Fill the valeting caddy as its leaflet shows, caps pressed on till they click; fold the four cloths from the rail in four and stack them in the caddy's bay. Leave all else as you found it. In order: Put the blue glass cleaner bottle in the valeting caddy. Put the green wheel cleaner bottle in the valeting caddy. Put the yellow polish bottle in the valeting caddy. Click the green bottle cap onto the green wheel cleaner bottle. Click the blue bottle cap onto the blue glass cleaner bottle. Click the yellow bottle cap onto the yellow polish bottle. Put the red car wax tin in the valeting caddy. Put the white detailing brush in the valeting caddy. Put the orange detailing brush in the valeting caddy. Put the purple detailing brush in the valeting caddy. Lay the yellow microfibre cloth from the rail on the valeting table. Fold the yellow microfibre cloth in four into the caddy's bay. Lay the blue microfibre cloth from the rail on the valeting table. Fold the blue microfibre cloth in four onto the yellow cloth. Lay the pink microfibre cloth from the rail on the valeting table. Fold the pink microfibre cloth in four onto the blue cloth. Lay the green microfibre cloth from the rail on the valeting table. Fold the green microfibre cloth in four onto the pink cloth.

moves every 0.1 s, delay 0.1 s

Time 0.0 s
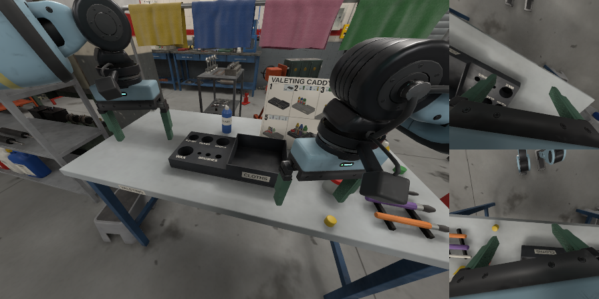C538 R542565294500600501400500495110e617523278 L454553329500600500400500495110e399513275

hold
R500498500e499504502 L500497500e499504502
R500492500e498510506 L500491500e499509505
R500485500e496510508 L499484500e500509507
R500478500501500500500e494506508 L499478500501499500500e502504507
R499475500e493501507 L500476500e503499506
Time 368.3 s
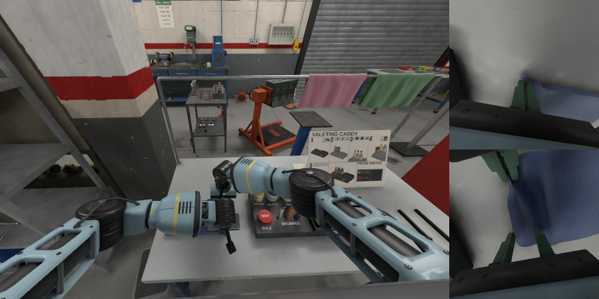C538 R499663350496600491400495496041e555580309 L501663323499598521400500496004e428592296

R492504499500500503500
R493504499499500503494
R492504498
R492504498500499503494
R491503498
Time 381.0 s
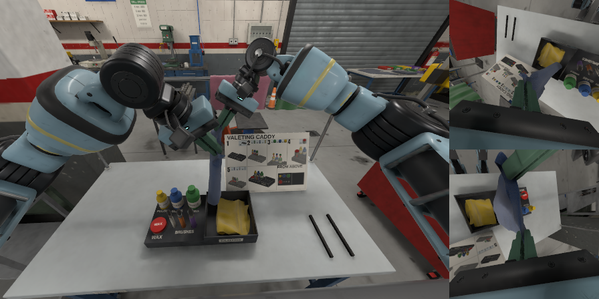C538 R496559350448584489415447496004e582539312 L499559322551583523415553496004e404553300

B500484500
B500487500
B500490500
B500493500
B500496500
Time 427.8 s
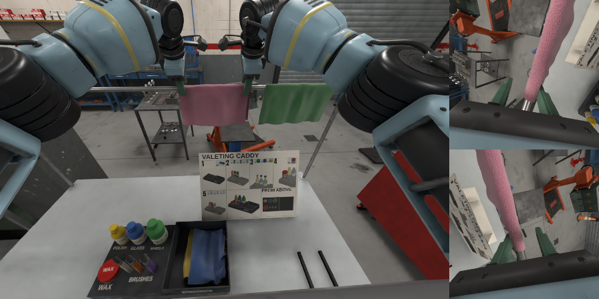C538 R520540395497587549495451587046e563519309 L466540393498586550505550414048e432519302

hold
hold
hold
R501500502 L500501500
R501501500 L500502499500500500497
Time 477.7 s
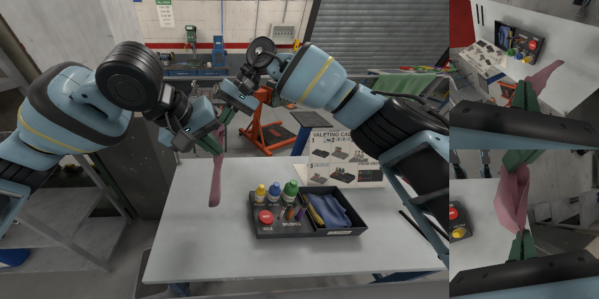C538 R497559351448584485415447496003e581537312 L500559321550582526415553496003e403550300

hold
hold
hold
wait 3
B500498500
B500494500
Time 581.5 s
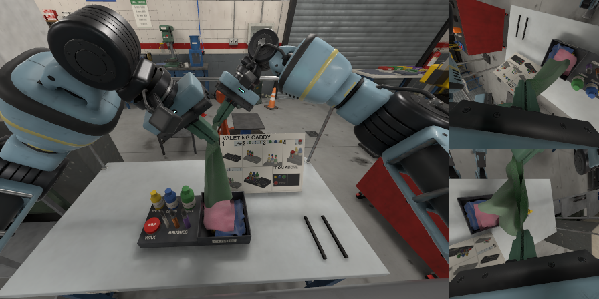C538 R495553350443581484419442495003e581535311 L498548319555579528419559495002e406554301

R500501500 L500500500
R501503501500500499500 L501503499500500501500
R502507501500500497500 L503507499500500503500
R504513500501500494500 L504512499499501506500
R505518500501501492500 L505517498499501508500
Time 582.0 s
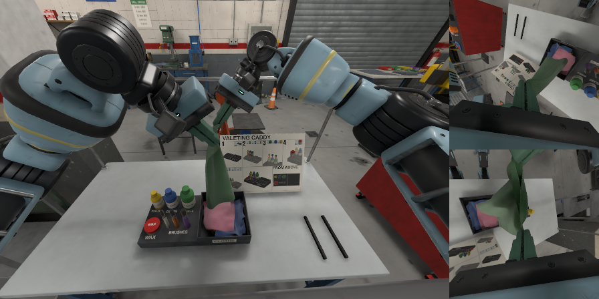C538 R495556350446582483417444495003e581535312 L498550319553580528417556495002e407554301

R506521501501501490500 L506520498499500510500
R506522501501500489500 L506522498499500511500
R506524501502500489500 L505523498499501511500
R505526501502501489500 L505525498499501511500
R503528500501501489500 L505527498499501511500e509493503
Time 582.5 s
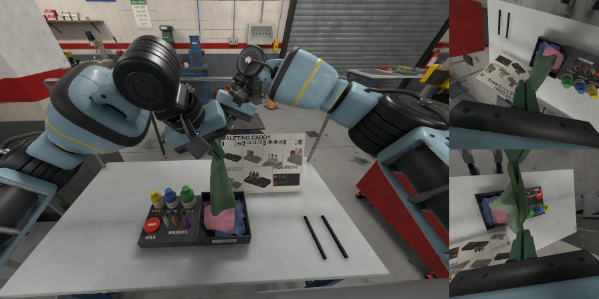C538 R498567350461591485408460495003e579535312 L501562319537589526408540495002e412553304

R503528501501500489500 L504527499499500511500e506488502
R502528501501500489500 L502527499499500511500e509493503
R501527501501500489500 L502526498499500510500
R502524501501500490500 L502523498499500509500
R501519501501500492500 L502519499500501508500e508494502
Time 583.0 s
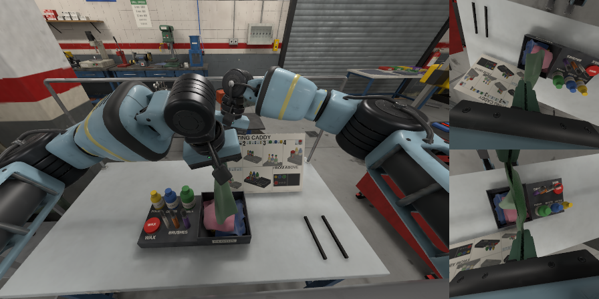C538 R499581350480597486402479495003e573538313 L502576318519595525402521494002e418550305

R501513501501500495500 L501513499500501506500e504489500
R501508501501500497500 L500507498e502490500
L500503498499500501500
R500502501 L500502499
hold
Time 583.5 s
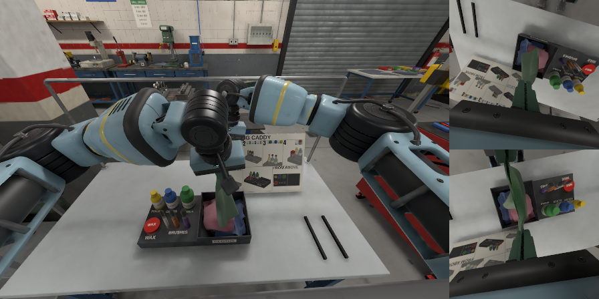C538 R499587350487598486401486495003e570539314 L502581318512596525401514495002e420547306

hold
hold
hold
hold
hold
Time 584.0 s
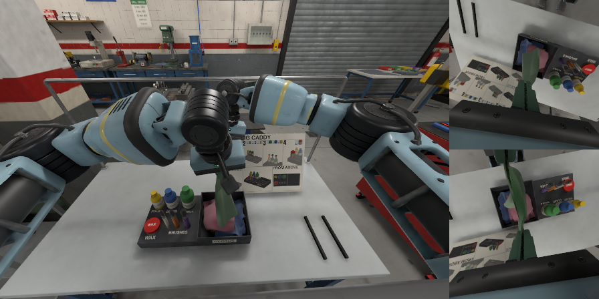C538 R499586350487598487401486495003e570539314 L502581318513596525401514495002e420547306

hold
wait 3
R501499501502500500500 L502500499
R503499501 L504500499
R506498502504501500500 L506501498
R508497502505501500500 L508502498499500500500
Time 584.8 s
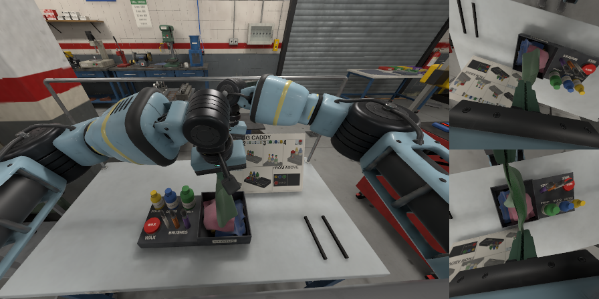C538 R500586350487598488401486494003e571539313 L503581318513596525401514495002e421547306

R508496501505501500500 L509502498
R507497501505501500500 L508502499499501500500
R506497502504501500500 L506501499499501500500
R505498502503500500500 L505501499
L503501499499500500500
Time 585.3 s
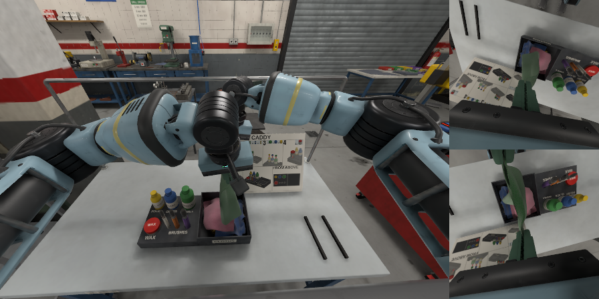C538 R504585350487599496401486495003e577537313 L507582318513596524401514495002e424548307

R501499501
hold
hold
hold
hold
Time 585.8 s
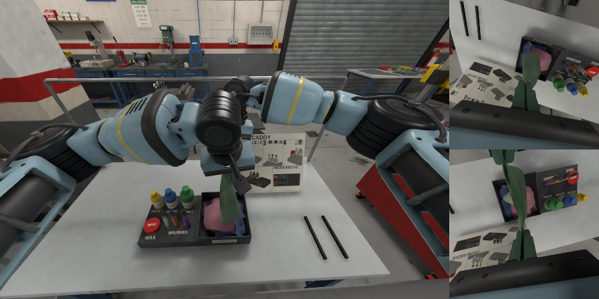C538 R504585350487599497401486495003e578537312 L508582318513596523401514495002e425548307

hold
hold
hold
hold
hold
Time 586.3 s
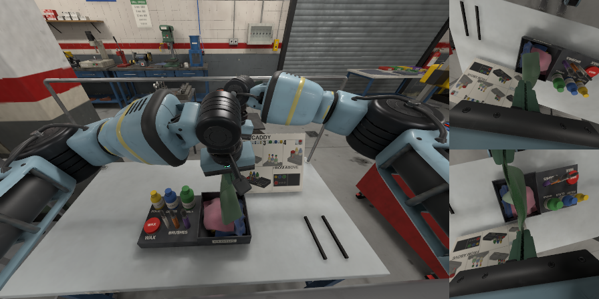C538 R504585350487599497401486495003e578537312 L508582318513596523401514495002e425548307

hold
hold
hold
hold
hold
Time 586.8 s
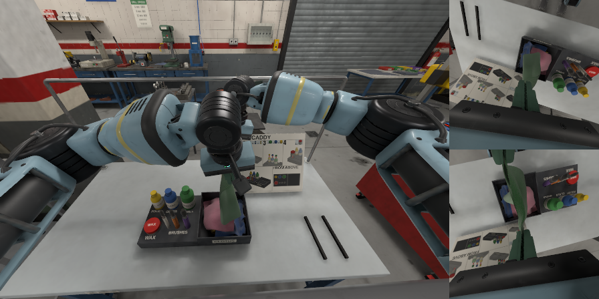C538 R504585350487599497401486495003e578537312 L508582318513596523401514495002e425548307

hold
hold
hold
hold
hold
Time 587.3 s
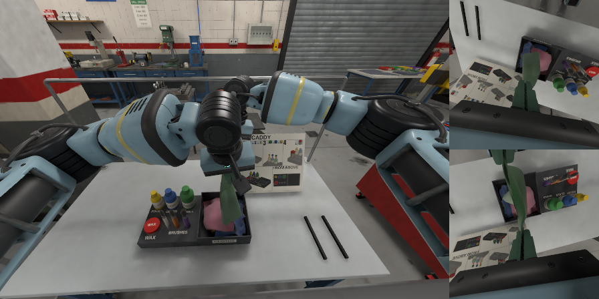C538 R504585350487599497401486495003e578537312 L508582318513596523401514495002e425548307

hold
R498499501 L498500499
R495499501 L495499499
R489498501499500500500 L489499499
R484497501 L484498499500500500500
R480497501499500500500 L480498499
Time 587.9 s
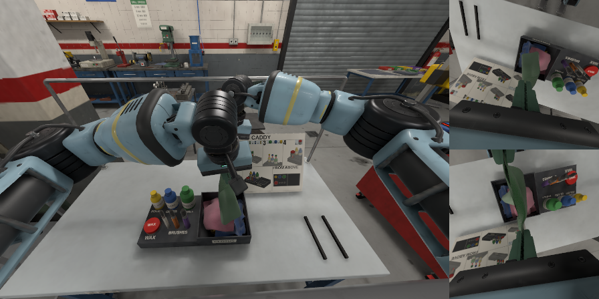C538 R502584350487599496401486495003e575537313 L505582318513596524401514495002e422548306

R478497501498500500500 L478497499
R477497501498500500500e474496500 L477497499500500501500
R477497501498500500500 L477497499
R477496501498500500500 L477497499
R478497501 L477498499500500500500
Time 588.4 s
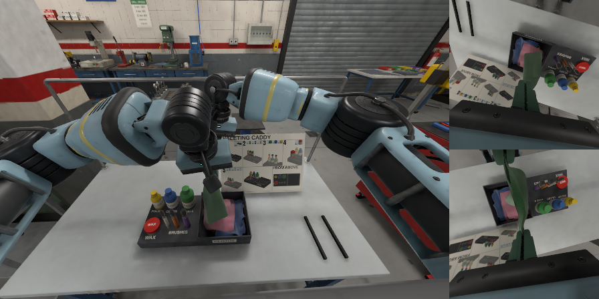C538 R491583350487599492401486495003e563536313 L494580319512596524401514495002e412548304

R481498502499500500500 L480499499
R485501502499500500500 L485502499
R491506502 L492507499
R497510502 L497511500
R502513502 L502513500
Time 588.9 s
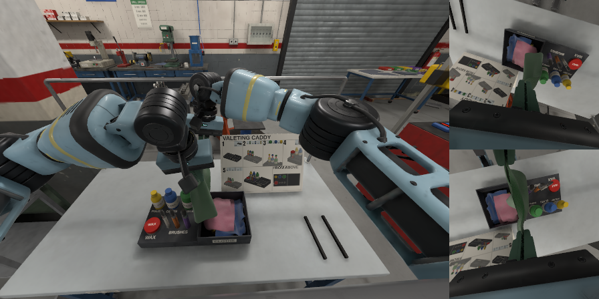C538 R482583351487599489401486495003e552537313 L486581319513596525401515495002e404550300

R505513502500500500500 L505513500
R509512502 L509512500500500501500
R511511502 L511512499
R514512502500500499500 L513512499
R514512501 L515511499500501501500
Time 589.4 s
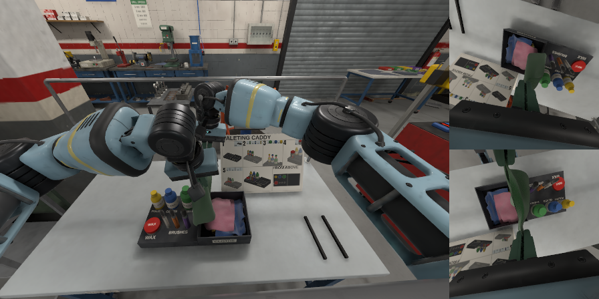C538 R485590351487598489401486495003e556540313 L488587319512596525401513494002e406553301

R514511501501500499500 L515511499e515500506
R515511501501500499500 L515511499499500501500e515501505
R515511502 L514511500499500501500
R515510502500500499500 L515511500
R515511501 L516511499500500501500
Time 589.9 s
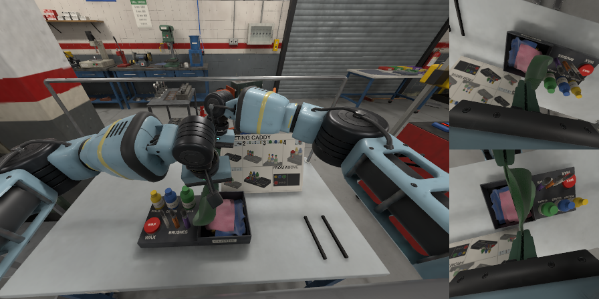C538 R493596351489599489401488495003e563543314 L496593320510596525401512495002e414555304

R516510501501500499500 L516510499
R516509501501500498500 L516510499499500501500
R516509501 L516509499499501501500
R516509501500500499500 L516509499
R517508501500500499500 L516508499500500501500
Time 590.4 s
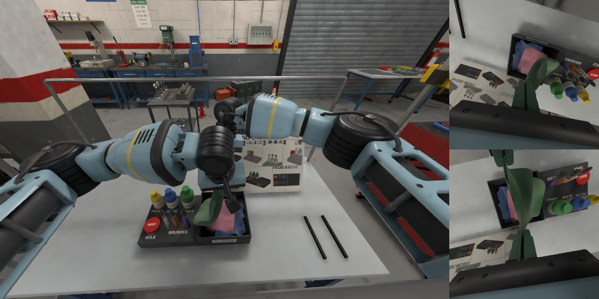C538 R501601352491599489401491495003e569545314 L504599320508597525401510495002e422557306

R517507501 L517508499500500502500
R517507501500500499500 L517508499
R517508501500500498500 L517508499499500501500
R517508501 L517508499499500501500
R516508501501500499500 L517508499
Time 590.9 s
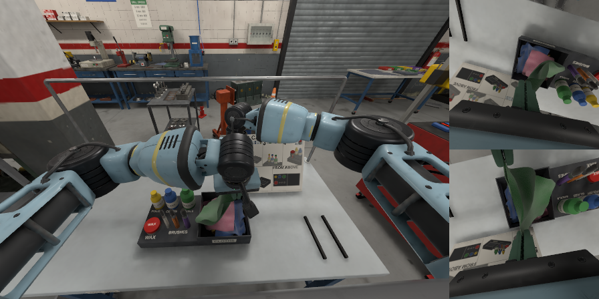C538 R509605352493599489400492495003e576547314 L513603320506597525400508495002e432559307

R516508501501500499500 L516508499500500501500
R515507501 L515507499
R513505501500500499500 L513506499500500501500
R509504501 L509505499
R505503501 L506503499
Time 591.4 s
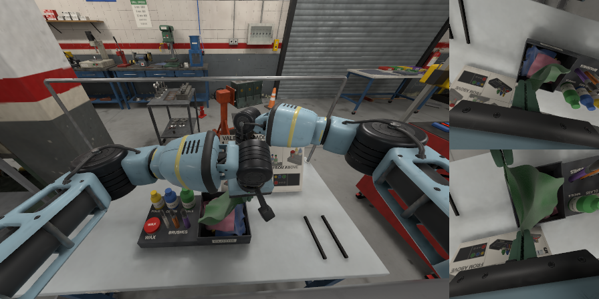C538 R517609352495599489400494495003e582548313 L520606320504597525400506495002e440560307

R503501501
hold
hold
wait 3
R500500499 L501501498
R501501498 L501501496
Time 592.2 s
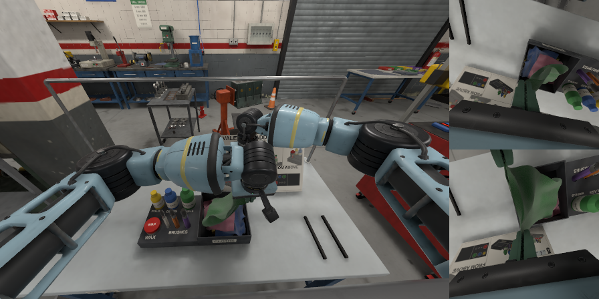C538 R519610352495599489400494495003e583548312 L522607320504597525400506495002e442561307

R502501496 L502501494
R503501494 L503501492e504497500
R504501493 L504501491
R504502492e508496498 L504501491
R504502492 L504502491
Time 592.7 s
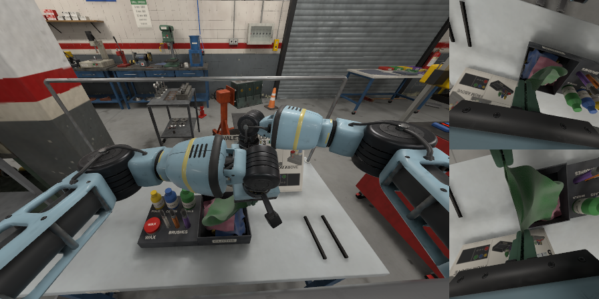C538 R520610349495599489400494495003e586548312 L523608317504597525400506495002e443560307

R504501493 L503502491
R504501493 L503502491
R504501492 L504502490
R503501492 L504502491
R503501493 L504501492
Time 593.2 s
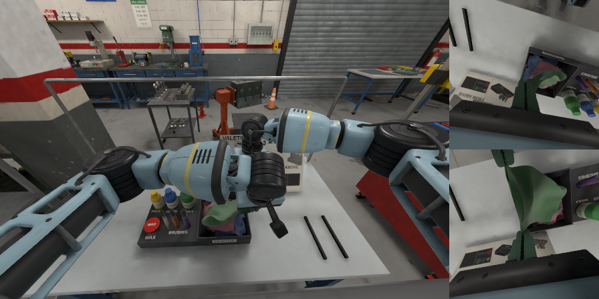C538 R522611345495599489400495495003e590548310 L525609313504597525400506495002e445561307

R503501495 L502501494
R502501497 L502501495
hold
hold
hold
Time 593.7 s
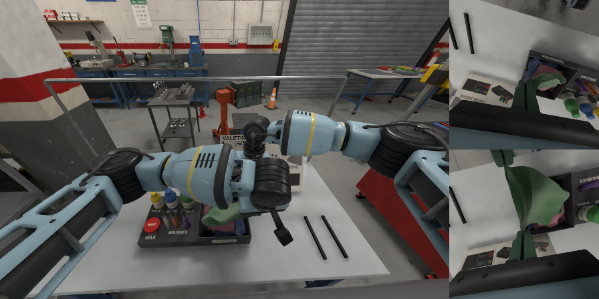C538 R523612342495599489400494495003e592548310 L526609310504597525400506495002e447562307

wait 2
R498498501 L498498500
R495496502 L495496500
R489494503 L489493501
R484491504501500501500 L484491503499500499500
R480489505 L480488504
R477487505500500501500 L478486504500500499500
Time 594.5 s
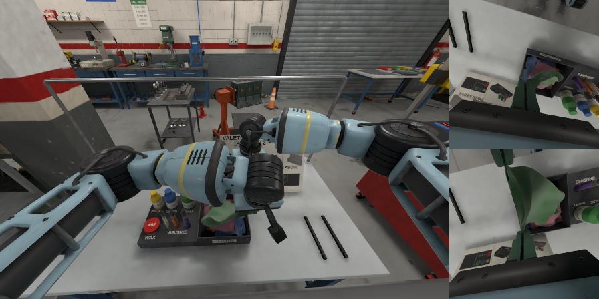C538 R519609343495599489400494495003e589547311 L522607311505597525400506495002e442561307

R477487505500500502500 L477486504500500499500
R477487505 L477486504500500499500e475491499
R477487505 L477486504500500499500e475491499
R477486505501500501500 L478486504500500499500e476492498
R479487505500500502500 L479485504499500499500
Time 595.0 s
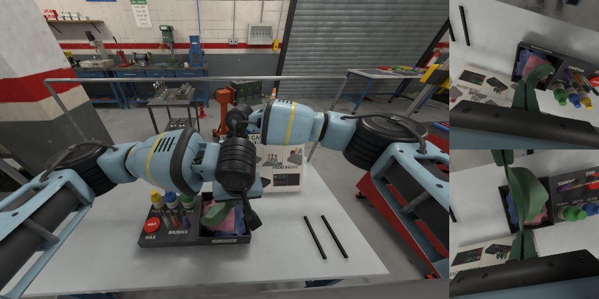C538 R507603345493599489400492495003e578545313 L510600313507597525401509495002e429557307

R481484505 L481482503500500499500
R485484505500500503500 L483482503500500498500
R486482504501500504500 L486480503500501496500
R489479504501501505500 L489478503500500495500
R491478503500501506500 L491476502500500494500
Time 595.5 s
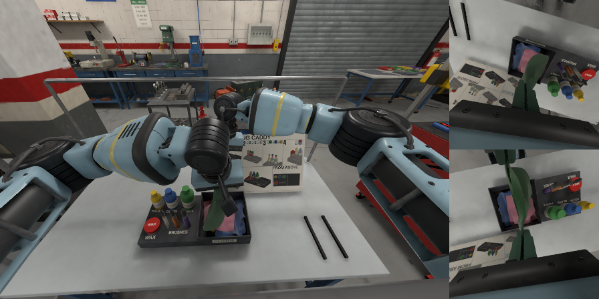C538 R498594347488599488401487495003e571542314 L501591315511596525401513495002e418554305

R494477503500500506500 L493474502500500494500
R495476503500500506500 L495473501500500494500
R497474503500500507500 L496472501500500494500
R498474503500500507500 L497472501500500494500
R498473503500500509500 L497471501500500492500
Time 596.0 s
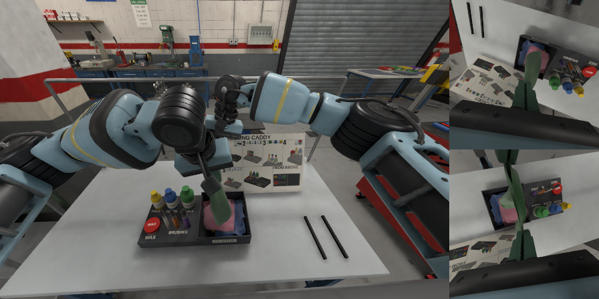C538 R494582348477597488403476495003e572538313 L498577317522594526403524495002e412550303

R499473502500500510500 L498471501500501489500
R500472502500501512500e515494497 L500471500501501488500
R500471502500501513500 L500470500501500488500
R501470501500500513500 L501469499501500488500
R502472501499500512500 L501470499500500487500
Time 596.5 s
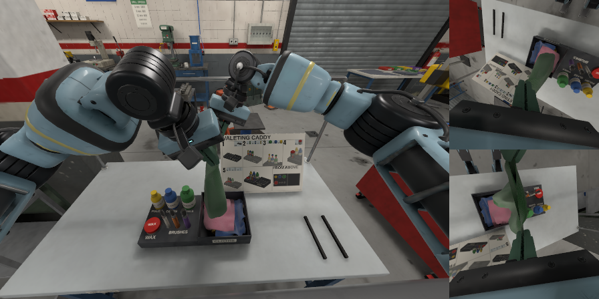C538 R494567349459591488409459496003e577535312 L497562317539588527409541496002e406548301

R501474502499500511500 L501472500500500488500
R501478502500500510500 L500475500500500490500
R501484501500500507500 L500482499500501493500
R502490501500501504500 L501489499500500495500
R501495502500501502500 L501494499
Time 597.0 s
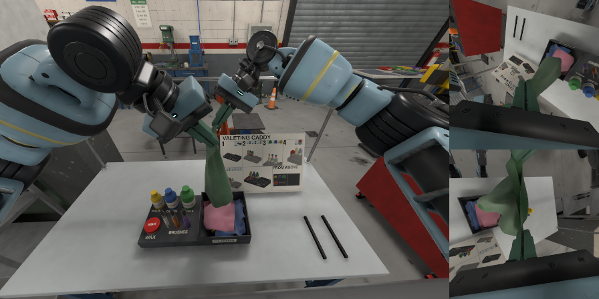C538 R494554349444582486418443495003e582535311 L497549317554580527418557496002e402548300

hold
hold
L500500499500501500500
hold
hold
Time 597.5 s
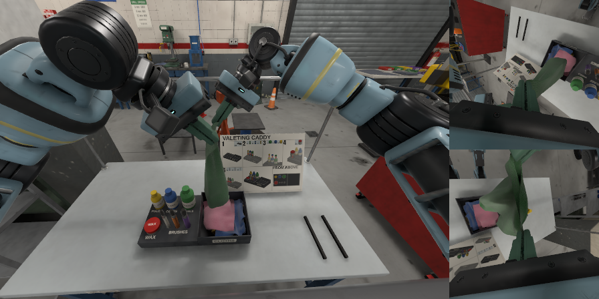C538 R494553349443581486419442496003e583535311 L498548317556579527419559496002e402548299

hold
hold
hold
hold
hold
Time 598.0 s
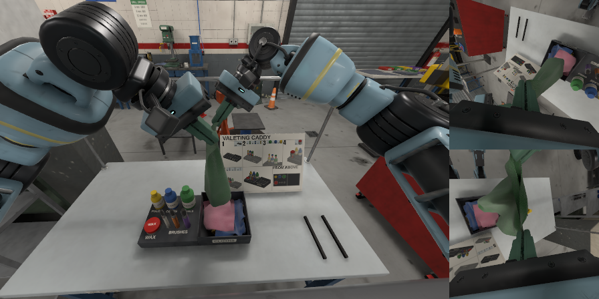C538 R494553349443581486419442496003e583535311 L498548317556579527419559496002e402548299

hold
hold
hold
hold
hold
